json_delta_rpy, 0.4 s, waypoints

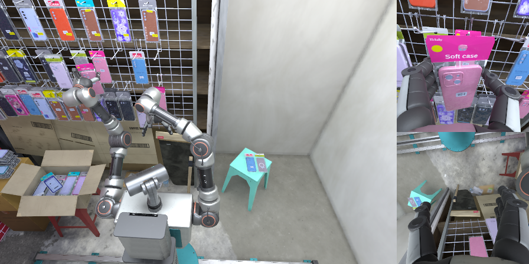R 408 40 1165, 0 0 -100, 0 100 0, 126, tips 0 -75 145, 23 74 147, 0 74 147, -23 74 147. L 603 427 1399, 100 8 0, 8 -100 0, 69, tips 0 46 145, 23 -41 146, 0 -41 146, -23 -41 147. Base. Camera -470 -235 1995, 73 4 -68, 6 -100 0

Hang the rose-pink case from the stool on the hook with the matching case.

{"right": {"position": {"x": -0.1, "y": 0.0, "z": 0.1}}, "left": {"position": {"x": 56.7, "y": -7.8, "z": 17.0}, "grip": 0.43, "thumb": {"thumb_x": 0.0, "thumb_y": -12.3, "thumb_z": -1.1}, "index": {"index_x": 0.0, "index_y": 5.7, "index_z": 0.0}, "middle": {"middle_x": 0.0, "middle_y": 4.9, "middle_z": 0.1}, "ring": {"ring_x": 0.0, "ring_y": 5.0, "ring_z": 0.0}}}
